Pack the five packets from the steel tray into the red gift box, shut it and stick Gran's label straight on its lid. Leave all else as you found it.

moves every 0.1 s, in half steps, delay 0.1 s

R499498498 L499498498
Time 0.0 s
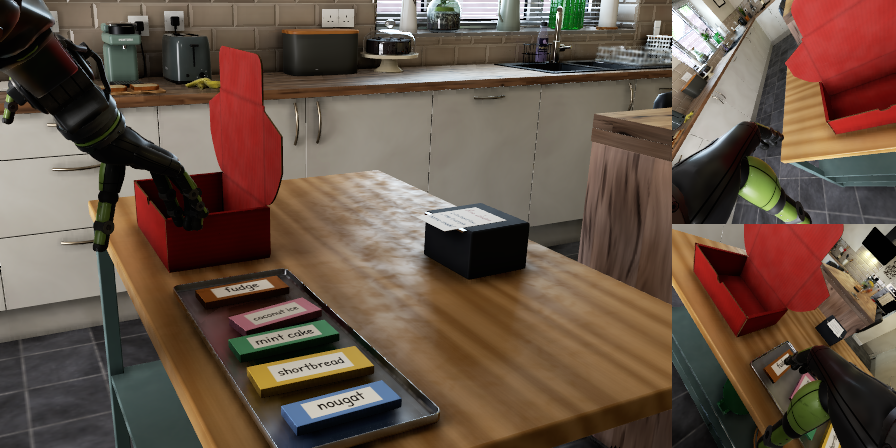C517 R445567455500600500565500576096t515488623i521606624m504606625r487607622l472604602e439497363 L378548549499600500436500423096t515512623i521394624m504394625r487393622l472396602e298539532

L487498485
L468498464
L453498450
L451496447e456488500
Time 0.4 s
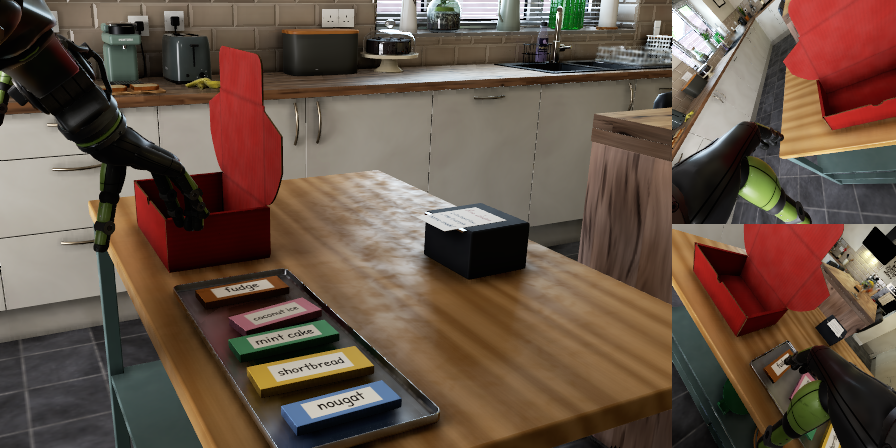C517 R445567455500600500564500576096t515488623i521606624m504606625r487607622l472604602e439497363 L373548542499600501436500423096t515512623i521394624m504394625r487393622l472396602e294540532

L463498460e464480499
L483498480
hold
hold
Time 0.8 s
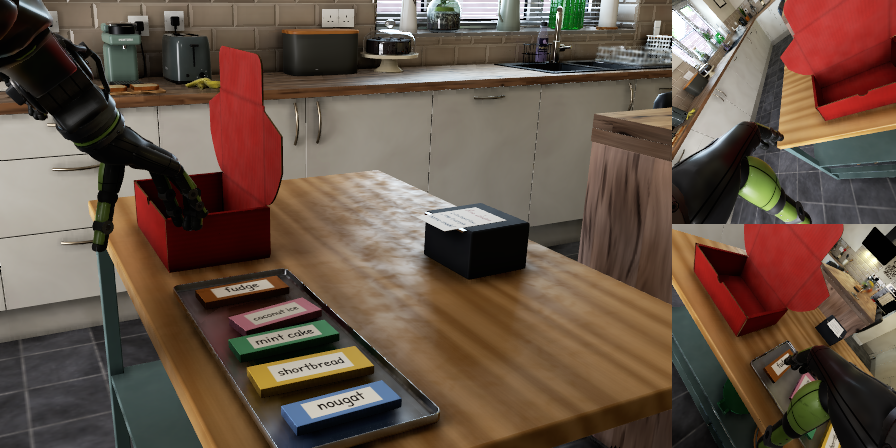C517 R445567455500600500565500576096t515488623i521606624m504606625r487607622l472604602e439497363 L368548537499600500436500423096t515512623i521394624m504394625r487393622l472396602e289538532

hold
hold
hold
L496494498
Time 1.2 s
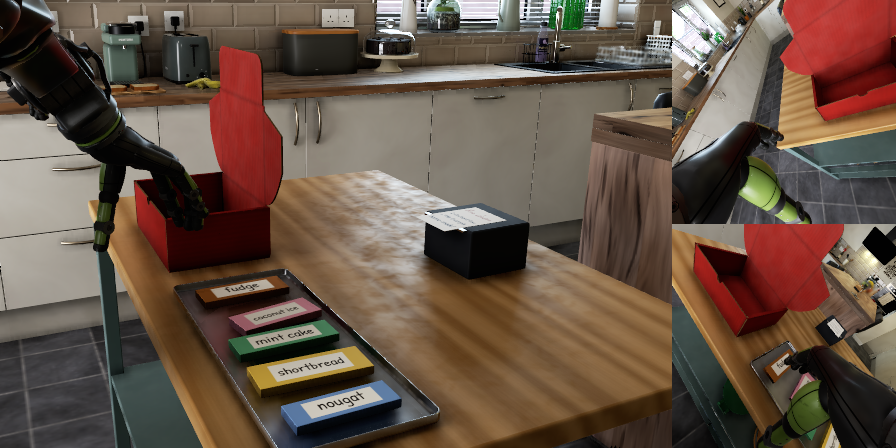C517 R445567455500600500564500576096t515488623i521606624m504606625r487607622l472604602e439497363 L369548537499600500436500423096t515512623i521394624m504394625r487393622l472396602e289538532

L496494498
hold
hold
B500500497
B500500486
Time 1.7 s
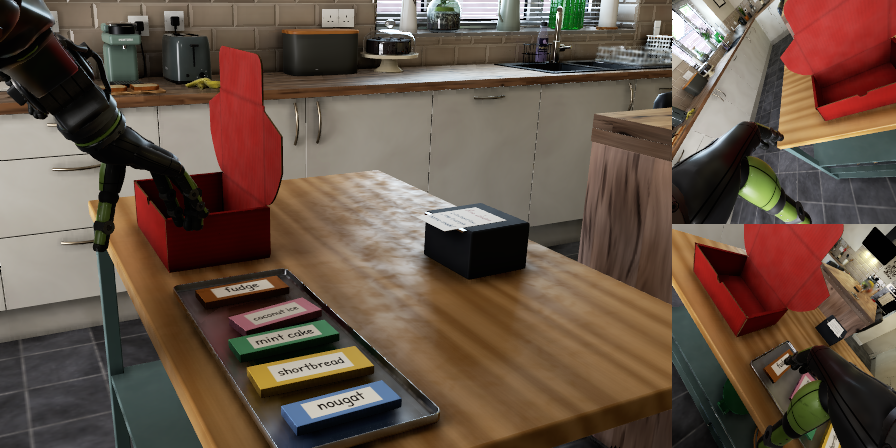C517 R445567455500600500565500576096t515488623i521606624m504606625r487607622l472604602e439497363 L368547537499600500436500423096t515512623i521394624m504394625r487393622l472396602e289538532

B500500470
B500500454
B500500443
B500500435
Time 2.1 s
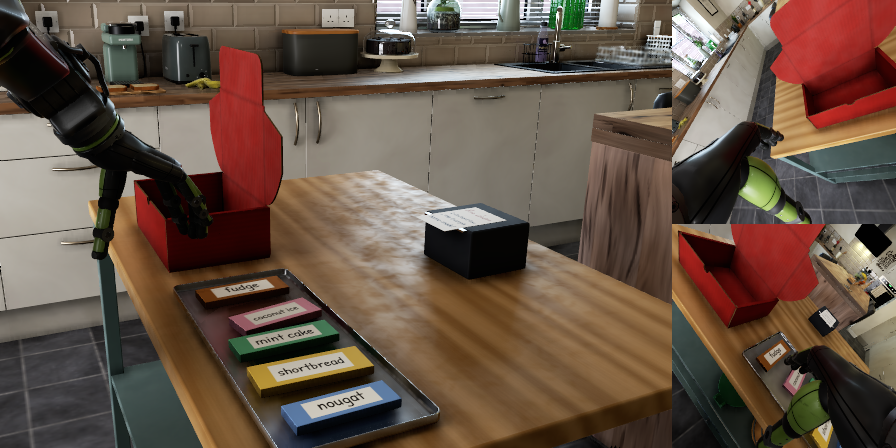C517 R448567446500600500570500571096t515488623i521606624m504606625r487607622l472604602e435497354 L378547534499600500430500428096t515512623i521394624m504394625r487393622l472396602e299538535

B500500431
B500500431
B500500437
B500500447
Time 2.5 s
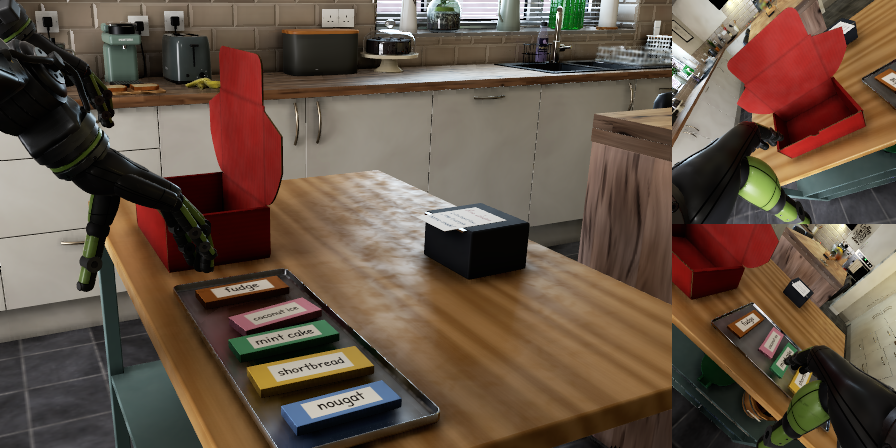C517 R453567421500600500583500555096t515488623i521606624m504606625r487607622l472604602e421497334 L402547521499600500417499444096t515512623i521394624m504394625r487393622l472396602e324538538

B500500460
B500500475
B501501491
B505509500
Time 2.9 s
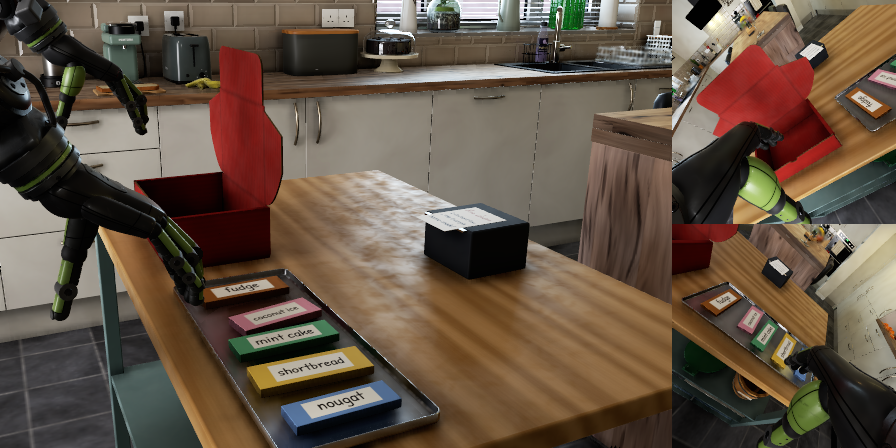C517 R453567405500600500590500544096t515488623i521606624m504606625r487607622l472604602e411497322 L416547510499600501411499454096t515512623i521394624m504394625r487393622l472396602e341538537

B513521501
B521534499
B527543499
B530548499
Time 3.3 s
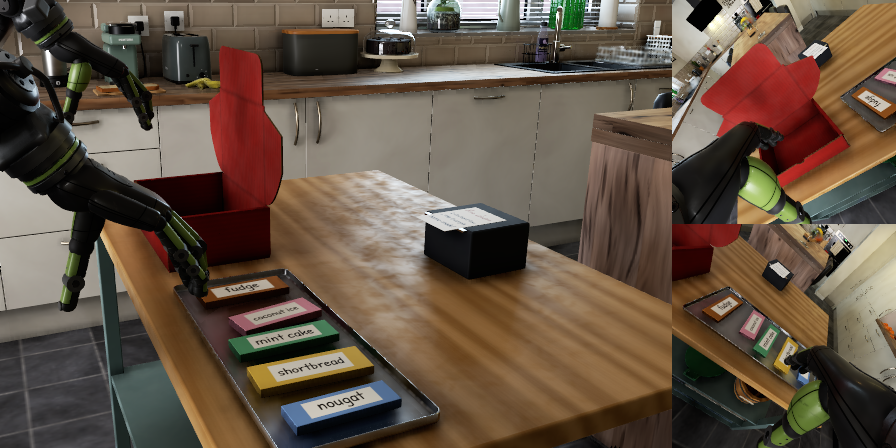C517 R453567412500600501590499544096t515488623i521606624m504606625r487607622l472604602e412497332 L416547518499600501411500455096t515512623i521394624m504394625r487393622l472396602e341538547

B531549499
B529546499
B524539499
B517529500
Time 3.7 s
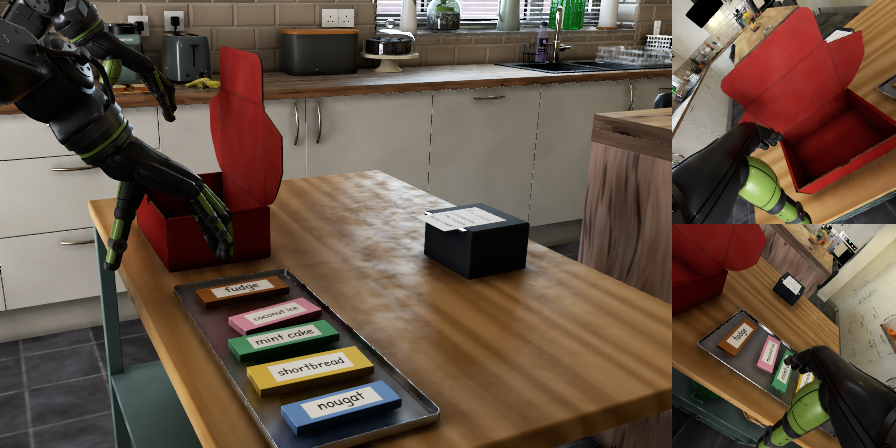C517 R456567439500600499590500544096t515488623i521606624m504606625r487607622l472604602e414497356 L419548544499600500411499455096t515512623i521394624m504394625r487393622l472396602e344538571

B510517500
hold
hold
hold
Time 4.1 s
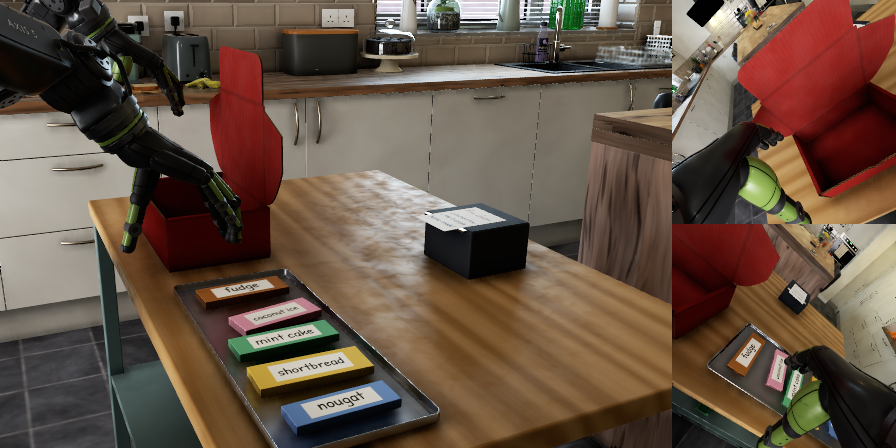C517 R457567448500600499590500544096t515488623i521606624m504606625r487607622l472604602e414498364 L420547554499600500411500455096t515512623i521394624m504394625r487393622l472396602e346538580

hold
hold
hold
hold
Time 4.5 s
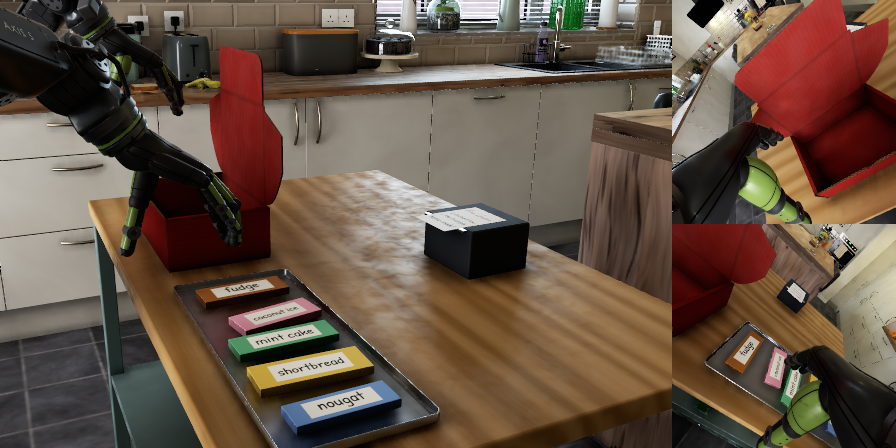C517 R457567447500600500590500544096t515488623i521606624m504606625r487607622l472604602e414497365 L420547553499600500411499455096t515512623i521394624m504394625r487393622l472396602e345538580

hold
hold
hold
hold
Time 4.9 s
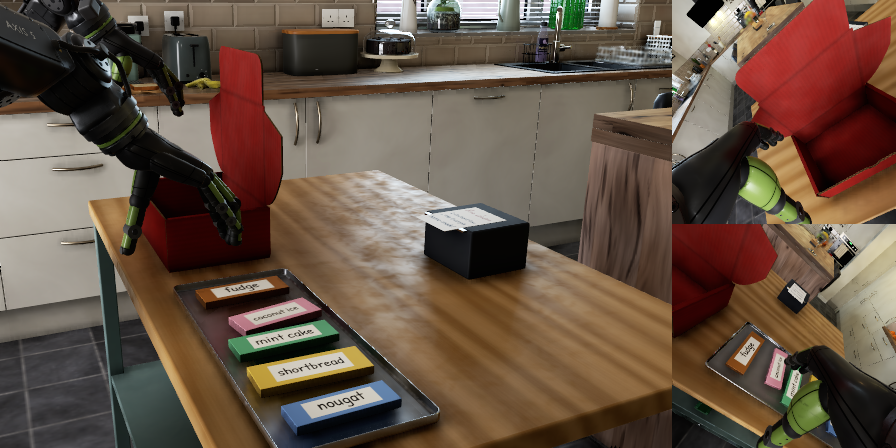C517 R457567447500600500590500544096t515488623i521606624m504606625r487607622l472604602e414497365 L420547553499600501411500455096t515512623i521394624m504394625r487393622l472396602e345538580

R502496497
R507492488501504498500
R512486479500508496500
R515482470500510496500
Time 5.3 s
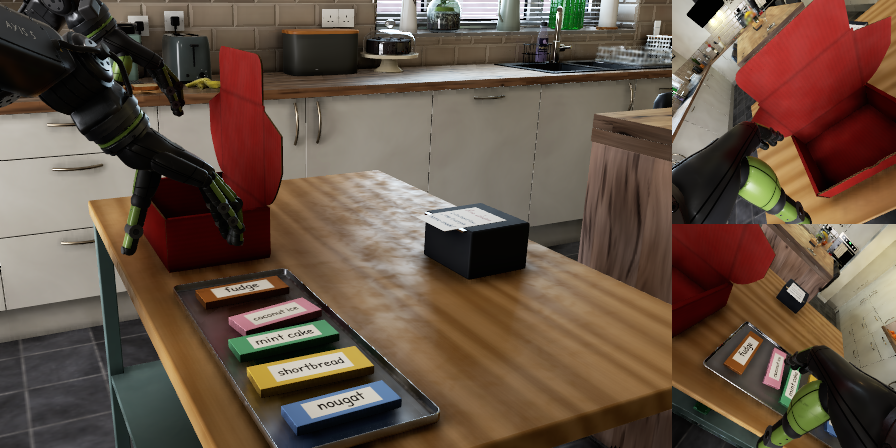C517 R458567446500600500590500543096t515488623i521606624m504606625r487607622l472604602e414498364 L420547553499600500411500455096t515512623i521394624m504394625r487393622l472396602e345538580

R521480459501510494500e480506475
R525478452503512495500e475510467
R527476446503516495500e474514464
R527476437503518495500e474520462
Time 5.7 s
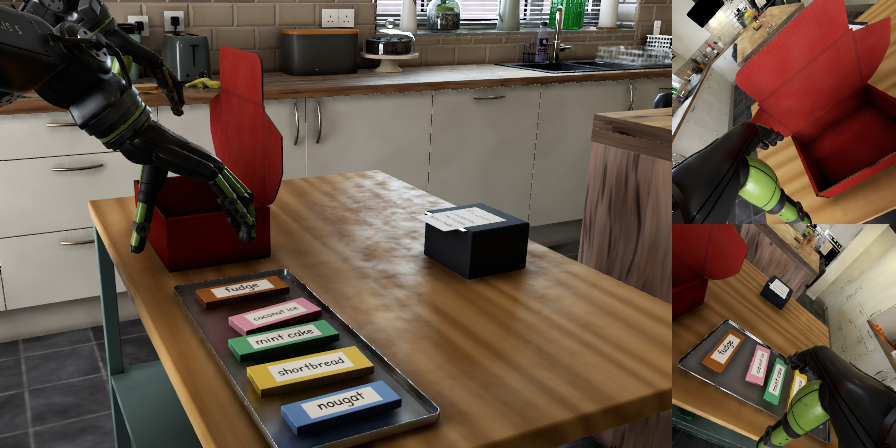C517 R463563438504600501593496536096t515488623i521606624m504606625r487607622l472604602e410499359 L420547553499600500411500455096t515512623i521394624m504394625r487393622l472396602e345538580

R526476432503518495500e471526458
R524478431503518495500e471534458
R522484430505518496500e473540459
R518490432505518499500e476544461
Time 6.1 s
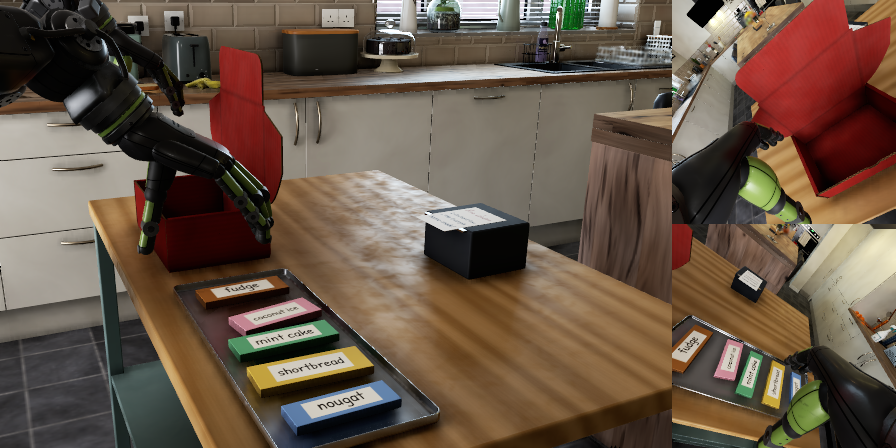C517 R469558422508600504597491521096t515488623i521606624m504606625r487607622l472604602e402508347 L420547553499600500411500455096t515512623i521394624m504394625r487393622l472396602e345538580

R514494436509516501500e479550465
R512502443508514502500e485560466
R509508452508512502500e493566473
R508514463509508505500e498566480
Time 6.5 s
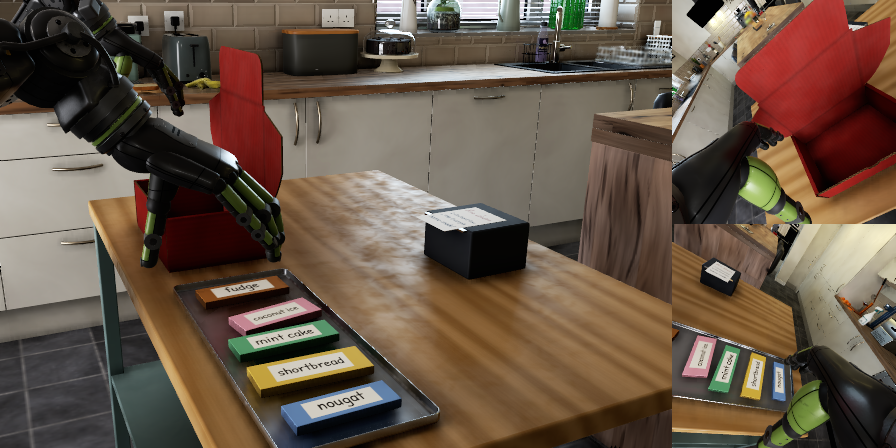C517 R473558410508599509599491510096t515488623i521606624m504606625r487607622l472604602e399517341 L420547553499600500411500455096t515512623i521394624m504394625r487393622l472396602e345538580

R507516476508504507500e505566487
R505518491508502507500e515566495
R506520506506498506500e524566502
R506518517506494506500
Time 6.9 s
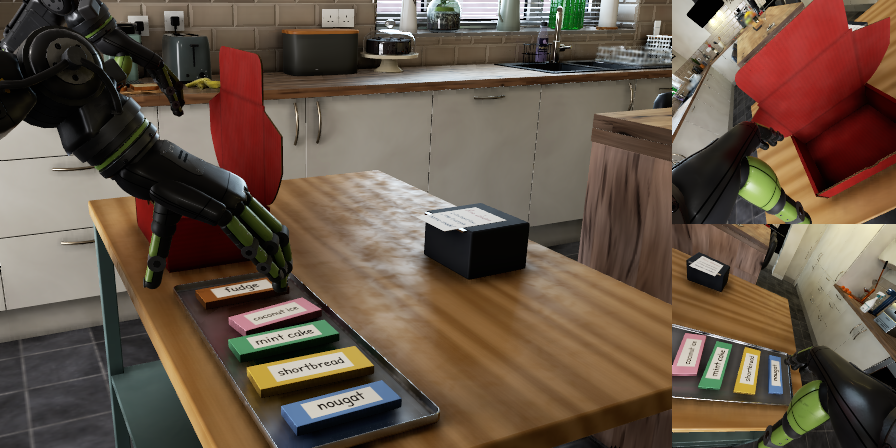C517 R475562405504599516600495506096t515488623i521606624m504606625r487607622l472604602e401535338 L420547553499600501411500455096t515512623i521394624m504394625r487393622l472396602e345538580

R505516528503490506500e536556518 Le498500499
R503510539501486505500
R502504548500484504500e550552533
R502500552496484502500e543516529
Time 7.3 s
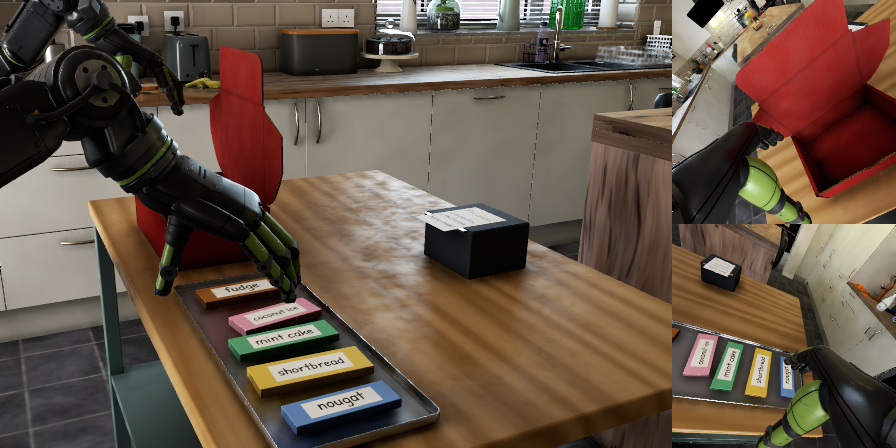C517 R476566412498598518599500514096t515488623i521606624m504606625r487607622l472604602e411548344 L420547553499600501411500455096t515512623i521394624m504394625r487393622l472396602e345538580

R501490554496484500500e544504535
R500486556494482499500e545506538
R498486552492482498500e542504538
R497482549491484495500e537496535
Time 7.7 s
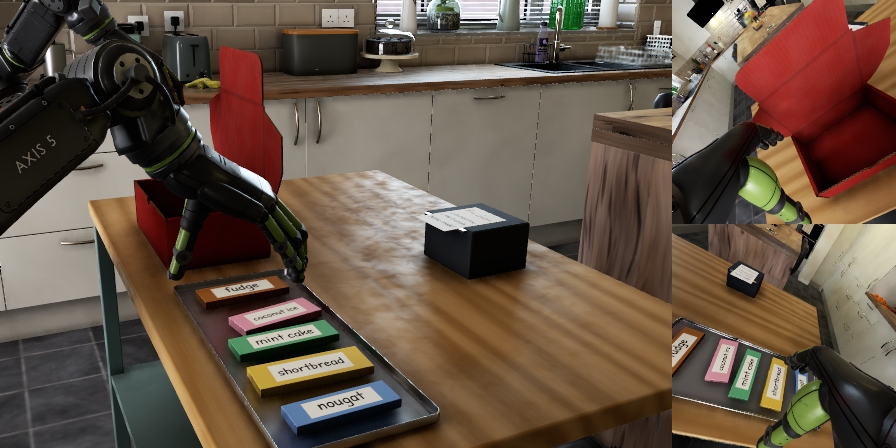C517 R477565422495599514597501525096t515488623i521606624m504606625r487607622l472604602e418549350 L420547553499600501411500455096t515512623i521394624m504394625r487393622l472396602e345538580

R496480546491486495500e535490536
R497478542491486495500e534490538
R495478536491488495500e528486532
R495482529490490497500e523488527
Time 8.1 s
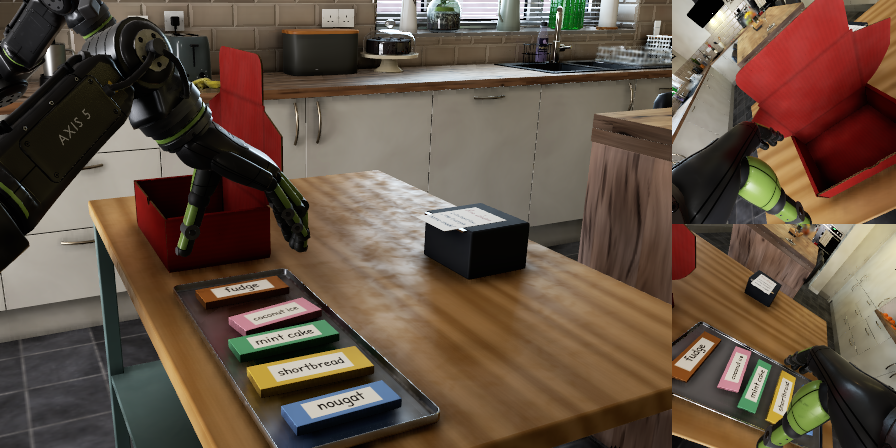C517 R477561433497600506593500537096t515488623i521606624m504606625r487607622l472604602e427546359 L420547553499600501411500455096t515512623i521394624m504394625r487393622l472396602e345538580

R495482525493492496500e520488525
R496486519495494497500e513490517
R495488513497496498500e509490512
R496492507497496498500
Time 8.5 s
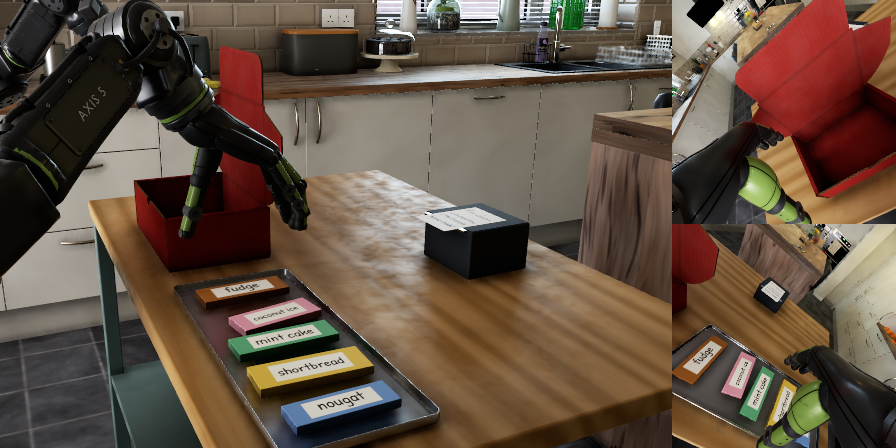C517 R476558437499600501591500542096t515488623i521606624m504606625r487607622l472604602e429544362 L420547553499600501411500455096t515512623i521394624m504394625r487393622l472396602e345538580

hold
hold
R497498501
hold
R501500498501496498500t500509501i500491501m500491500r500491500l500493504 L500494507496496500500
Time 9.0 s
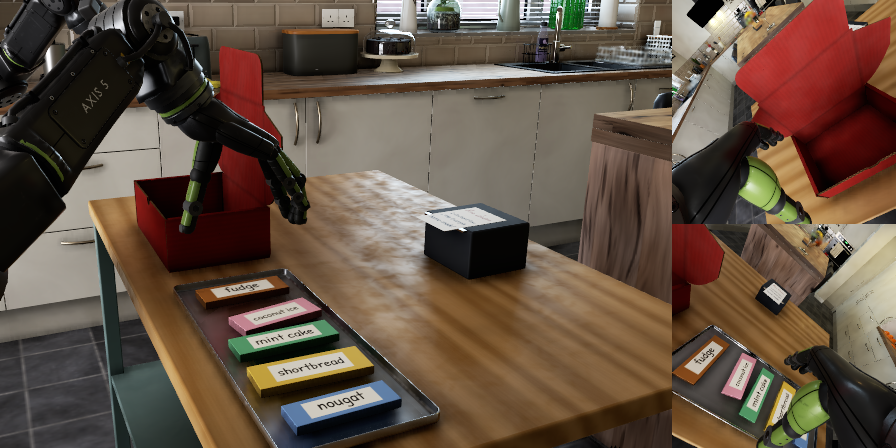C517 R476558438500600500590500543096t515488623i521606624m504606625r487607622l472604602e430544363 L420547553499600501411500455096t515512623i521394624m504394625r487393622l472396602e345538580

R507508492501482498500t500512501i500488501m500488500r500488500l500491505 L508482523484490495500
R511512488500468500500t500512501i500486501m500488500r500488500l501491504 L512470535476482493500
R511514488500464500500t500512500i500489500m500488500r500488500l501490504 L514468540473480491500
R512516486501464498500t500504500i500499500m500499500r500494500l500495502 L515468539473480491500
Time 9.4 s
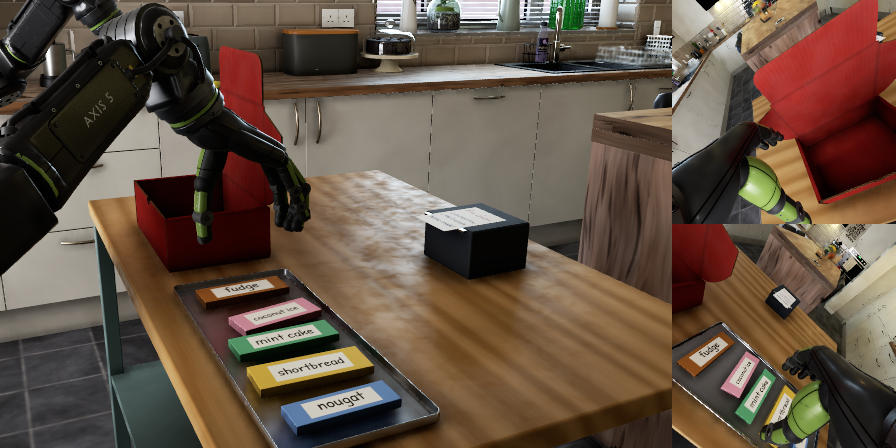C517 R478560436500600500582500557078t515500624i521592626m504594625r488594622l472595607e428545361 L422543558503599488415496447096t515512623i521394624m504394625r487393622l472396602e345538580

R512516486501464498500t501518500i500492500m500495500r500494500l500495502 L514468540473480491500
R512514486500464500500t500502500i500500499m500499500r500497500l500497501 L514468540473478491500
R511516488500464500500t501518499i500490500m500493500r500497500 L515470539473478491500
R513516489500462500500t499496500i500499500m500496500 L515474539474480492500
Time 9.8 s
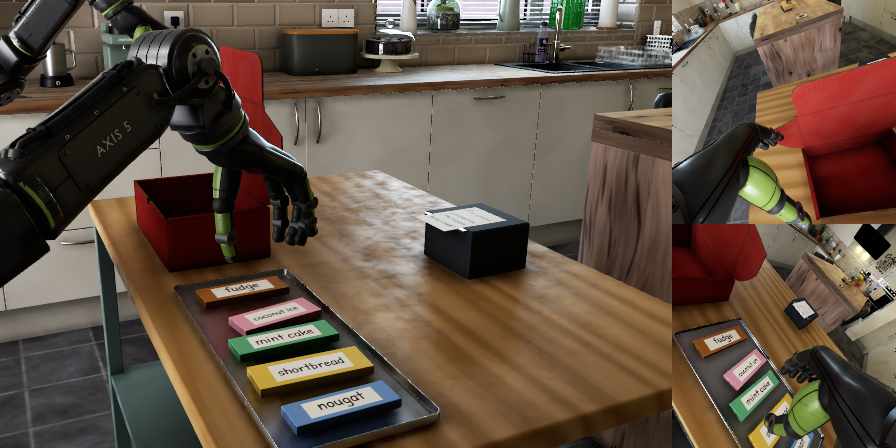C517 R481564434500600500564500577061t516512625i521586625m504589625r488587622l472589609e426546359 L426537566513594469424489436096t515512623i521394624m504394625r487393622l472396602e344537581

R514516487500462500500 L514478540474480492500
R512514486501464498500i500503500 L514482540473480491500
R512514486501464498500 L515488539473480491500
R511516488500464500500 L513492538472478493500
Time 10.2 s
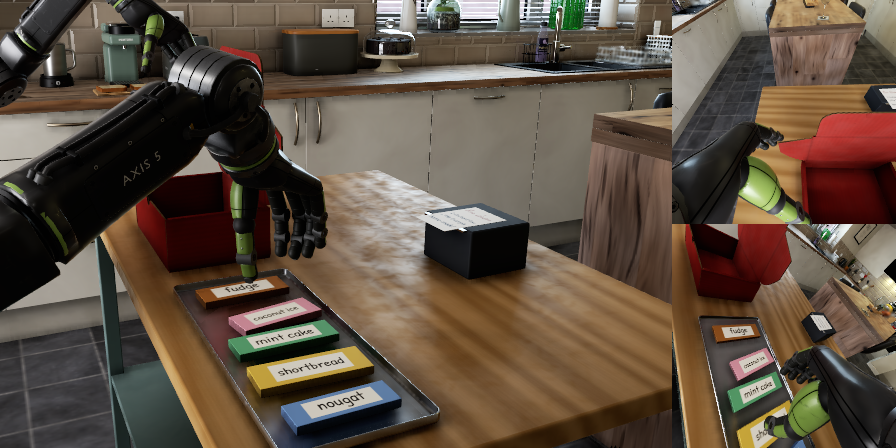C517 R485568431500600501537499593061t515509625i521585626m504586625r488586622l472588610e427549360 L431532574525584452434478428096t515512623i521394624m504394625r487393622l472396602e345537580

R511516488498464499500 L513498538472478493500
R512516486498464499500 L512504539473480491500
R514516487500464500500 L512506539473480491500
R514514487500464500500 L513510538473478491500
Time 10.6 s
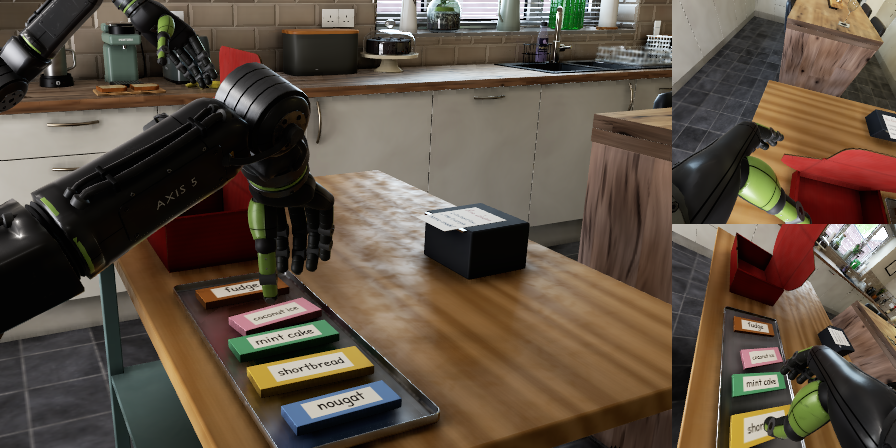C517 R487572428500600500514500599062t515509625i521585626m504586625r488586622l472588610e430550363 L434532581537572442443468424096t515512623i521394624m504394625r487393622l472396602e345539580

R511514488501462498500 L514516536474478492500e494514503
R512516486499462497500 L513520538474480492500e491514504
R512516486498464499500e520496537 L513522538473480491500
R511518488498466499500e522492538 L513524538472480493500
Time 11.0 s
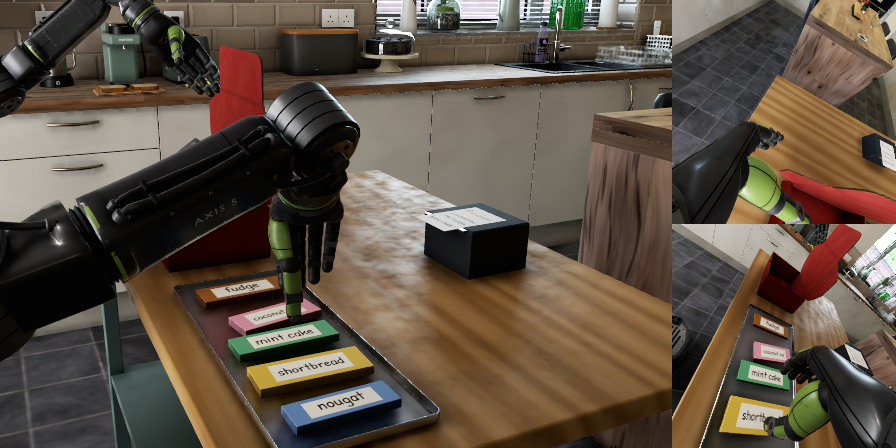C517 R491576425500600501483499599062t515509625i521585626m504586625r488586622l472588610e435551372 L439536590552555435454454424096t515512623i521394624m504394625r487393622l472396602e343543581

R513516489501466498500 L514522536473480491500
R510526490500470500500 L513524533473478491500
R507536492498478499500 L512524535473478491500
R503536495498488499500 L511520529476482493500
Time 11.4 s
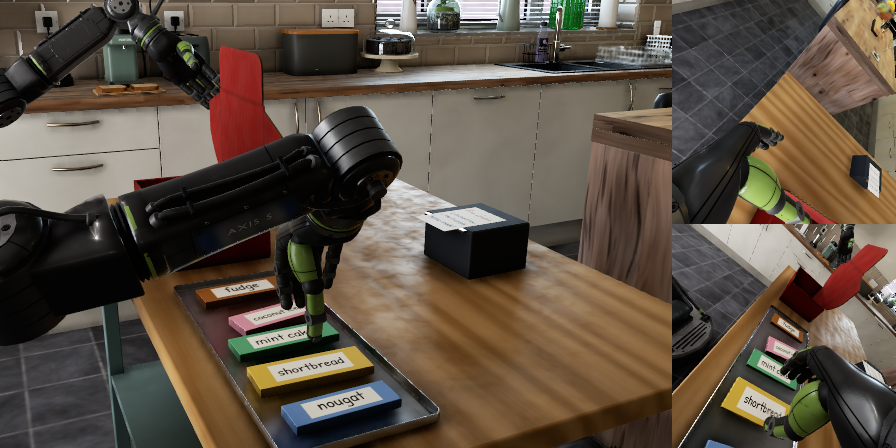C517 R493581423500600501464499593062t515509625i521585626m504586625r488586622l472588610e438550378 L442540597563540434461443428096t515512623i521394624m504394625r487393622l472396602e343547581

R500520496 L505510515
R498504499500498500500
hold
L497498498500500500500
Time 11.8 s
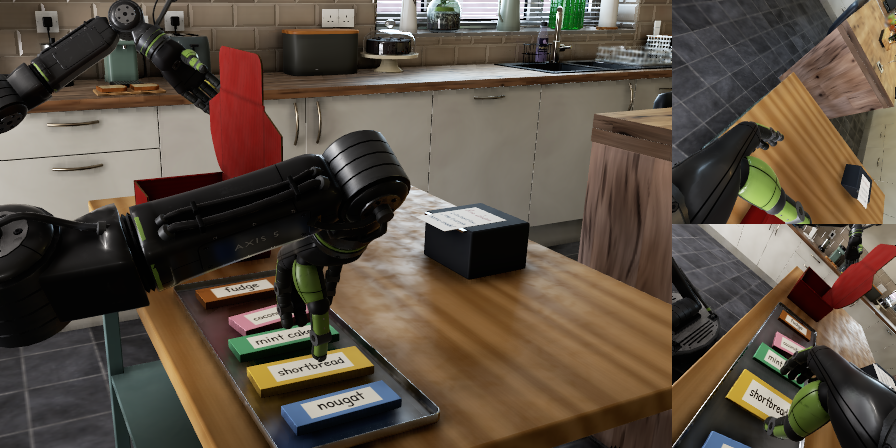C517 R494585423500600500460500591062t515509625i521585626m504586625r488586622l472588610e438551380 L444542600568533435464438430096t515512623i521394624m504394625r487393622l472396602e343549581

hold
hold
R497494501
L498498499
hold
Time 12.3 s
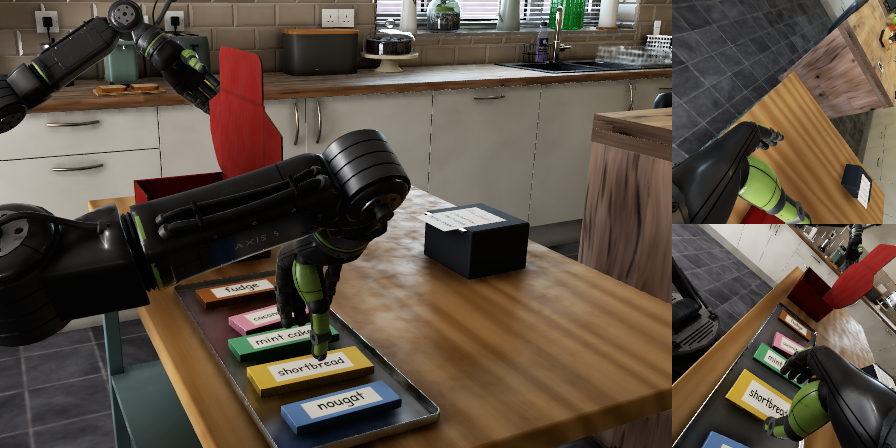C517 R494585423500600500460500592062t515509625i521585626m504586625r488586622l472588610e438551380 L444543600568533435464438431096t515512623i521394624m504394625r487393622l472396602e343549581

hold
R491508492500502500500
R487516486500504500500
R491512488501504498500
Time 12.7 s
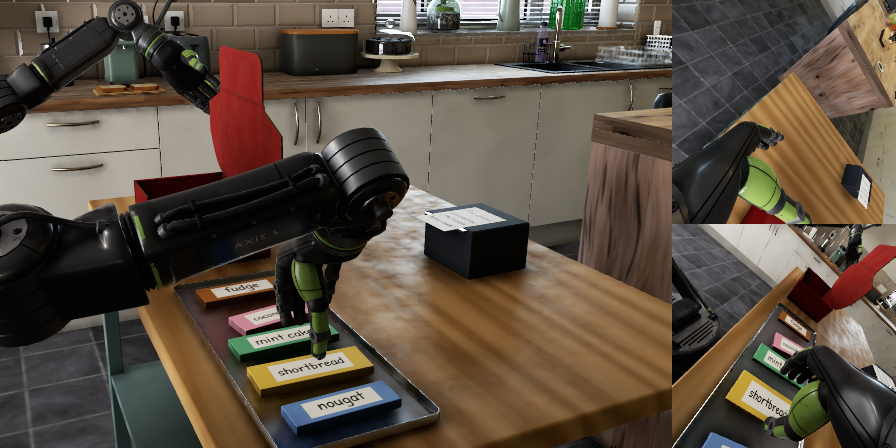C517 R493586422500600500461500592062t515509625i521585626m504586625r488586622l472588609e437552377 L444543600568533435464438431096t515512623i521394624m504394625r487393622l472396602e343549581

R496504495
R497508501
R497516501
R498520499
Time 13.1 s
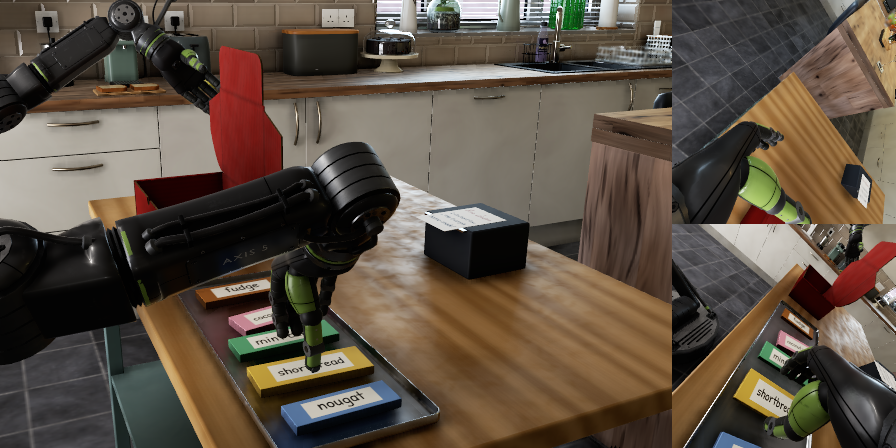C517 R492589421500600501462500592062t515509625i521585626m504586625r488586622l472588609e436554376 L444543600568533435464438431096t515512623i521394624m504394625r487393622l472396602e343549581

R498518499
R498516499
R498512499
R498508499
